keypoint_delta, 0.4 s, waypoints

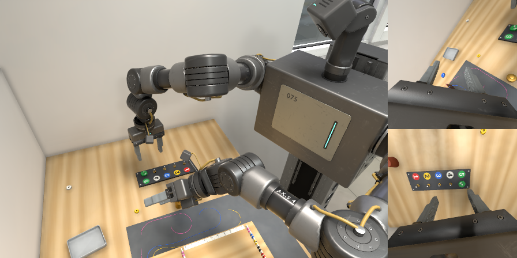R -155 676 680, 2 100 -1, -86 1 -51, 70. L -100 620 436, -86 52 1, 43 70 57, 61. Base. Camera 790, 0 64 77, 100 0 0

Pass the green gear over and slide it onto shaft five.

R505492503501500501501501502 L500500500499501500499501500 B500500500
